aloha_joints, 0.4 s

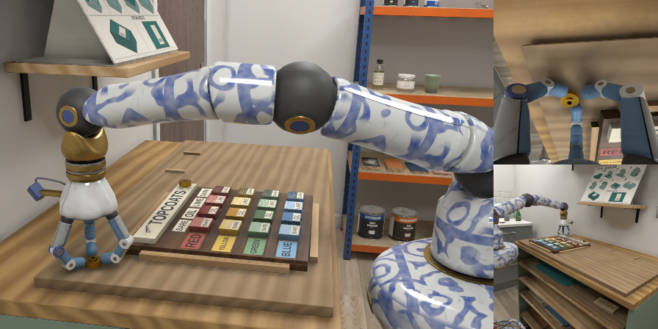R joints -27 68 -49 49 44 78 115, 682 93 20, 1 -3 -100, -55 -84 2, 25, tips 0 -21 132, 15 9 130, -19 12 132. Torso joints 544. Base. Camera 338 812 418, 12 -95 -28, -99 -14 3
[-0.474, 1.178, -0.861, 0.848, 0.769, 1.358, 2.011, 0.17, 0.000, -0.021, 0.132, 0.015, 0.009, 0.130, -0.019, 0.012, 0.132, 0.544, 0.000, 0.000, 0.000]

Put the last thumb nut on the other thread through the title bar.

[-0.481, 1.174, -0.868, 0.853, 0.760, 1.357, 2.014, 0.07, 0.000, -0.018, 0.131, 0.015, 0.008, 0.130, -0.016, 0.009, 0.130, 0.544, 0.000, 0.000, 0.000]
